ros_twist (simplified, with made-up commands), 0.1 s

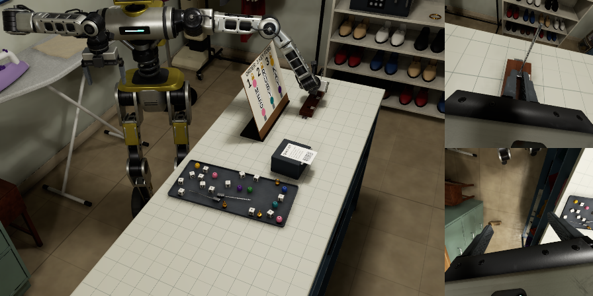R 357 -68 332, 0 0 -100, 0 100 0, 110. L -43 771 39, -73 38 -56, 47 89 0, 11. Base. Camera 1669 392 1113, -77 -4 -64, -2 100 -4

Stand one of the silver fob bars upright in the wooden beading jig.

right_twist: {linear: {x: 0.000, y: 0.000, z: 0.000}, angular: {x: 0.00, y: 0.00, z: 0.00}}
right_gripper: {position: 0.110}
left_twist: {linear: {x: 0.000, y: 0.000, z: 0.000}, angular: {x: 0.00, y: 0.00, z: 0.00}}
left_gripper: {position: 0.000}
cmd_vel: {linear: {x: 0.000, y: 0.000}, angular: {z: 0.00}}
